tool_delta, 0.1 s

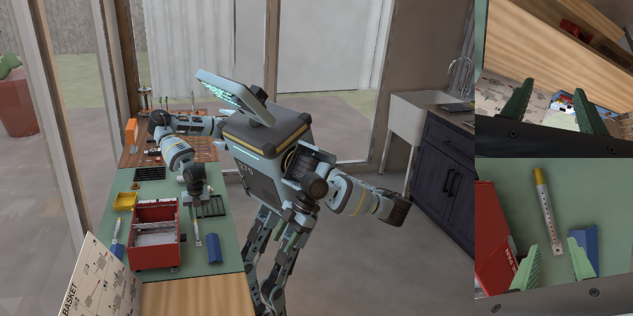R -179 933 1307, 1 100 0, 98 -1 20, 37. L 137 752 911, -45 87 -23, 46 0 -89, 54. Base. Camera 1840, 0 45 90, 100 0 0

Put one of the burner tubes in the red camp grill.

R500500511 L500500500 B500500500
